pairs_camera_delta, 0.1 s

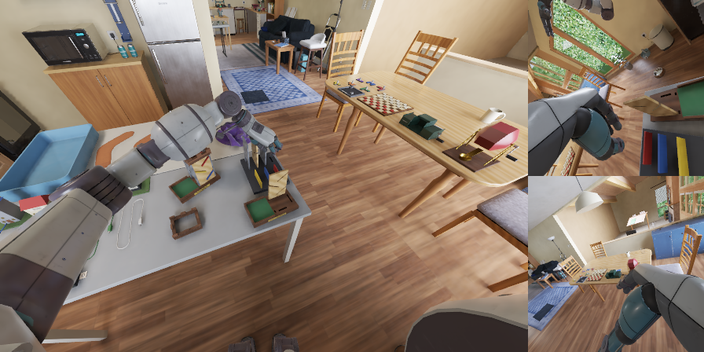R 570 -108 262, -37 -11 92, 90 -29 32, 119, tips 21 -14 152, 30 130 154, 6 130 155. L 19 -112 760, 24 34 91, -89 -31 34, 17, tips 21 -40 153, 30 -77 155, 6 -77 154. Base. Head -4 48. Camera 732, 0 -67 -75

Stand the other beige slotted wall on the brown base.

R: position x=+0 y=+0 z=+0 | L: position x=-10 y=-16 z=+16 rotation rx=+0.5 ry=-6.3 rz=-7.1 grip=-1 thumb thumb_x=-1 thumb_y=+0 thumb_z=+0 index index_x=+0 index_y=-1 index_z=+0 middle middle_x=+0 middle_y=-1 middle_z=+0 | base forward=+0 left=+0 turn_left=+0.0
